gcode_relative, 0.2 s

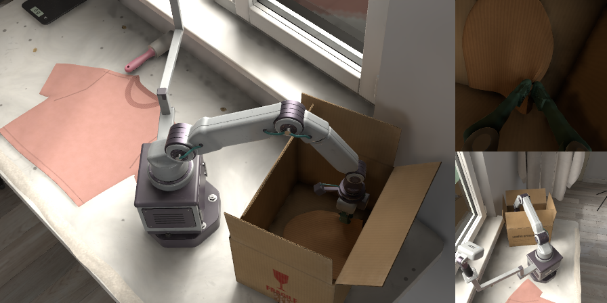R 461 -65 79, -5 1 -100, 43 91 -1, 2. Camera 304 -1025 1685, -9 59 -80, 100 3 -8

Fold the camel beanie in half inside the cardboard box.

G91 G1 X-8.3 Y-24.4 Z14.4 A0.5 B-1.2 C1.1 S0.0
